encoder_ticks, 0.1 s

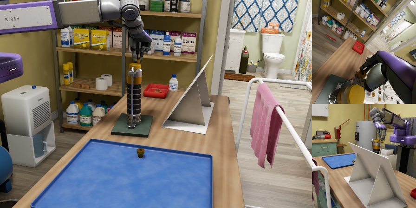R joints -15 98 113 34 -83 -67, 620 265 285, 0 0 -100, 15 99 0, 20, tips 15 30 122, 24 64 123, 6 65 123, -9 31 75, -17 31 66. Torso joints 705. Base. Camera 908 -838 503, -17 92 -34, 98 19 5
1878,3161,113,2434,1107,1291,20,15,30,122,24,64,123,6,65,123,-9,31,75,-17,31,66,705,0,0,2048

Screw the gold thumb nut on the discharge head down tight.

1857,3167,80,2350,1225,1512,5,16,40,119,23,60,122,6,59,121,-9,30,71,-16,31,62,705,0,0,2048
